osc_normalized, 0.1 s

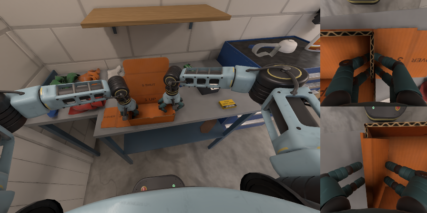R 482 -104 23, 0 -2 -100, -1 100 -2, 43, tips 19 -29 116, 19 30 117, -19 30 117, -19 -26 114. L 477 116 18, 14 0 -99, 1 100 0, 0, tips 19 4 129, 19 -8 129, -19 -4 130, -19 8 130. Base. Head -6 52. Camera 126 -8 512, 61 -6 -79, -10 -99 0

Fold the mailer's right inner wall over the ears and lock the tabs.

[0.004, -0.007, -0.007, -0.006, -0.003, 0.001, 0.29, 0.000, 0.000, 0.000, 0.000, 0.000, 0.000, 0.000, 0.000, 0.000, 0.000, 0.000, 0.000, 0.000, 0.000, 0.000, 0.000, 0.000, 0.000, 1.00, 0.000, 0.000, 0.000, 0.000, 0.000, 0.000, 0.000, 0.000, 0.000, 0.000, 0.000, 0.000, 0.000, 0.000, 0.000, 0.000, 0.000]
